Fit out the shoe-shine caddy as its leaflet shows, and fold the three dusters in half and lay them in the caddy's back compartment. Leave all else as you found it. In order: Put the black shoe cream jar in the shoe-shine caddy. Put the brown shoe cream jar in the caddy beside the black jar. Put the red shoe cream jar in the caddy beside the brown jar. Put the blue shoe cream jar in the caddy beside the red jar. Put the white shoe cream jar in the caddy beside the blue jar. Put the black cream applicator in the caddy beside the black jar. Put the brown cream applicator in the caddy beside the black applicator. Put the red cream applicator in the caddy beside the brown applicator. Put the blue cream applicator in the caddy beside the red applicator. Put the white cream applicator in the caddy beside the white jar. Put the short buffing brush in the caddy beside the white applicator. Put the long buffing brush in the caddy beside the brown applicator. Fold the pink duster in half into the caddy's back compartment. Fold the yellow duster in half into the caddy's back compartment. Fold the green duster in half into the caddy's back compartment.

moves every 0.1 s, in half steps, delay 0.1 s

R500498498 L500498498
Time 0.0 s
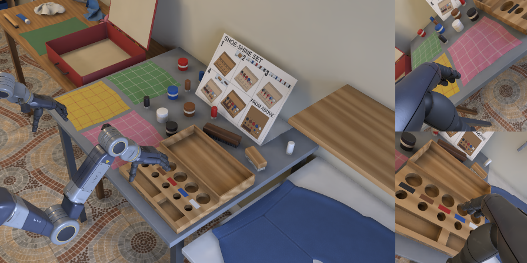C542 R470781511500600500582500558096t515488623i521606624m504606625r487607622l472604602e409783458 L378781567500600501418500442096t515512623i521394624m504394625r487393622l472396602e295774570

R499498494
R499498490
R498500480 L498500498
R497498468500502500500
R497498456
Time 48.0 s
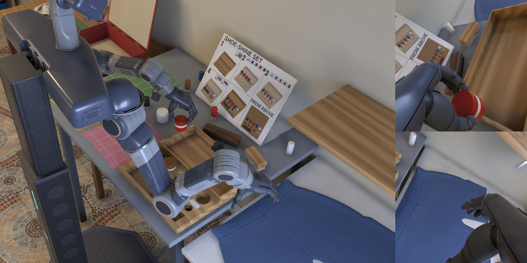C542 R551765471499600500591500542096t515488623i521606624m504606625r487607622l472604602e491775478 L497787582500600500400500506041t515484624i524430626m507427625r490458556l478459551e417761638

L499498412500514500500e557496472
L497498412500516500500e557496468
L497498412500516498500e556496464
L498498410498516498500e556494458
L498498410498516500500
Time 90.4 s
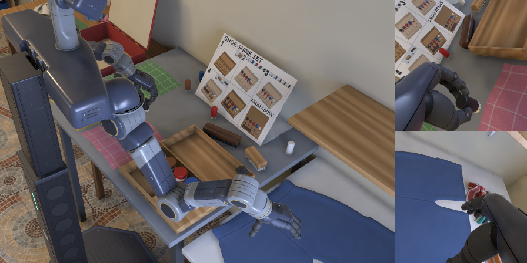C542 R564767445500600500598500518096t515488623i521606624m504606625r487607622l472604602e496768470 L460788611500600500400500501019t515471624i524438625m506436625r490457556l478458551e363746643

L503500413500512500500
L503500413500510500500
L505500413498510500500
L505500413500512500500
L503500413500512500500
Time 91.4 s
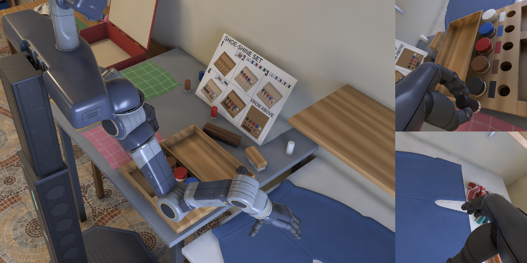C542 R564767445500600500598500518096t515488623i521606624m504606625r487607622l472604602e496768470 L464788563500600500403500523019t515471624i524438625m506436625r490457556l478458551e402771630

L500514440500508498500
L500524464500506498500
L498534482
L497534494
L498530498
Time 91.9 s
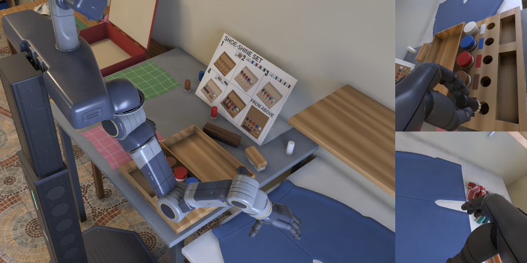C542 R564767445500600500598500518096t515488623i521606624m504606625r487607622l472604602e496768470 L464794549500600501404500529019t515471624i524438625m506436625r490457556l478458551e409776622

L498522500
L498512500
L498504500
hold
hold
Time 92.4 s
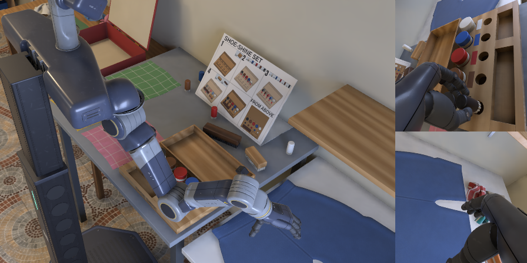C542 R564767445500600500598500518096t515488623i521606624m504606625r487607622l472604602e496768470 L464799549501600500404500529019t515471624i524438625m506436625r490457556l478458551e407775624

L496500502
L496502502
L496506500
L498510500
L498510500
L496510500
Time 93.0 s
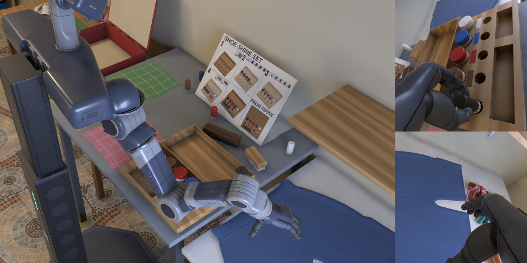C542 R564767445500600500598500518096t515488623i521606624m504606625r487607622l472604602e496768470 L464800549501600500404501529019t515471624i524438625m506436625r490457556l478458551e407775625

L496510500t502488497
L498510500
L498510500
L498510502
L498510502
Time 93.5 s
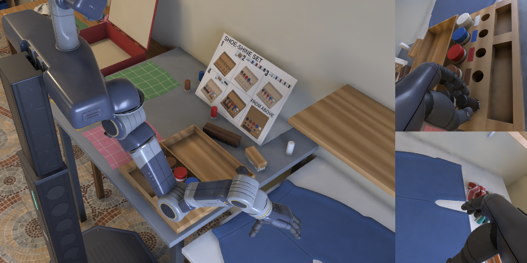C542 R564767445500600500598500518096t515488623i521606624m504606625r487607622l472604602e496768470 L464803549501600500404500529019t516471624i524438625m506436625r490457556l478458551e407774626

L496512500
L496508500
L498502500
L498502500
hold
hold
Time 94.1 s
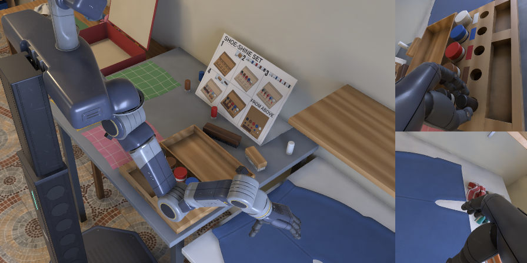C542 R564767445500600500598500518096t515488623i521606624m504606625r487607622l472604602e496768470 L464806549501600500404501529019t516471624i524438625m506436625r490457556l478458551e406774627

Lt500494499i499503499m500503499
Lt499500500i500501500m500501500
Lt500501500i500498500m500498500
Lt500502500i500497500m500497500
Lt500503500i500496500m500496500
Lt500506500i500493500m500494500r500501502l500501501
Lt500504500r500504503l500500503
Lr500501505l500501504
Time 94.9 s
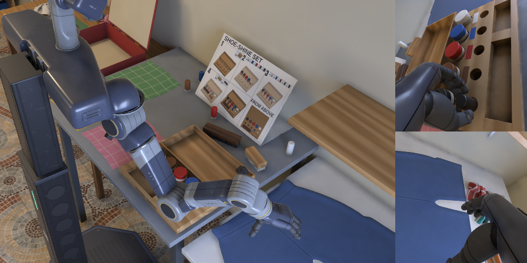C542 R564767445500600500598500518096t515488623i521606624m504606625r487607622l472604602e496768470 L464806549501600500404500529031t516476624i524431625m506431625r490458557l478459552e406774627

Lr500501503l501503504
Lr500499505l501502505
L498496500
L498492500r500499503
L496484500r500500502l500500501
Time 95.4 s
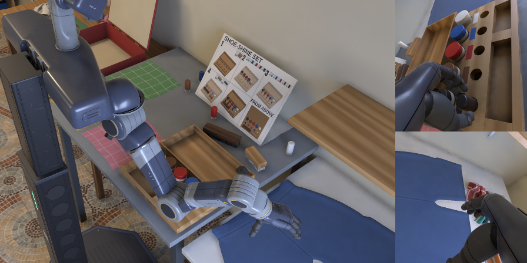C542 R564767445500600500598500518096t515488623i521606624m504606625r487607622l472604602e496768470 L464805549501600500404501529034t515478624i524429625m506429625r490459564l479461558e406774627

L496472500l500500501
L496460500i499500500
L498450500t499500500r500501501
L499446508500498500500
L502448520500496500500
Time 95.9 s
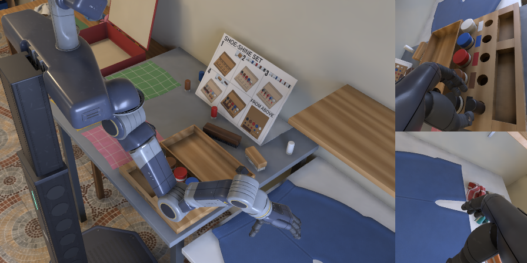C542 R564767445500600500598500518096t515488623i521606624m504606625r487607622l472604602e496768470 L464795549501600500404501528034t515478624i523429625m506429625r490459566l478461559e408776623

L510460541500492500500
L517480567500486500500
L523492588500482500500
L524498594500480500500
L524500594500480500500
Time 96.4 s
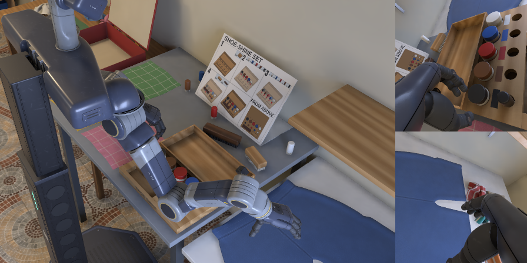C542 R564767445500600500598500518096t515488623i521606624m504606625r487607622l472604602e496768470 L469788566500600500401500517034t515478624i523429625m506429625r490460566l478461559e404774626

L526500592500480500500
L526500592500480500500
L524500592500480500500
L524498594500480500500
L526498594502480500500
